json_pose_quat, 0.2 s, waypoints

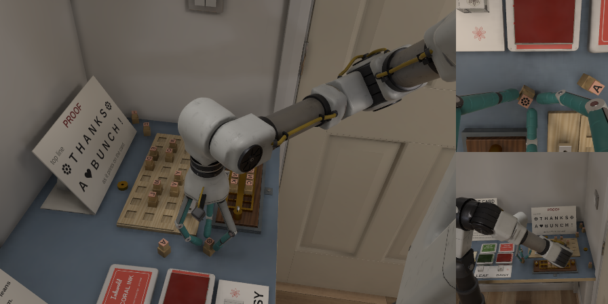R 377 -151 35, 0 0 -100, 99 -14 0, 23, tips 0 -27 199, 12 7 199, -12 7 200. Base. Camera 117 277 691, 35 -68 -64, -87 -49 5
{"arm": {"position": [0.377, -0.151, 0.035], "rotation": [0.000, -0.755, -0.656, -0.001], "gripper": 0.023, "thumb": [0.000, -0.027, 0.199], "index": [0.012, 0.007, 0.199], "middle": [-0.012, 0.007, 0.200]}, "base": [0.000, 0.000, 0.000]}

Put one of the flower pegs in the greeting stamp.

{"arm": {"position": [0.377, -0.150, 0.033], "rotation": [0.000, -0.755, -0.656, -0.002], "index": [0.012, 0.007, 0.200]}}
